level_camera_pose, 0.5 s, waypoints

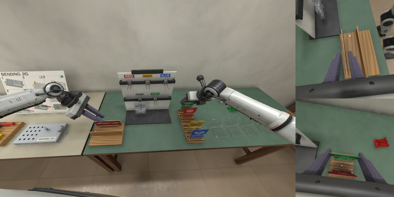R 275 483 455, -2 86 51, 100 0 5, 80. L -275 495 332, 52 86 2, 5 0 -100, 22. Base. Head 7 45. Camera 1358, 0 70 71, 100 0 0
R569621364498586551600500505080 L431624333552586502505500400022 B500500500 E500500

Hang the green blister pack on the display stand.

R567595362498586551600500505078
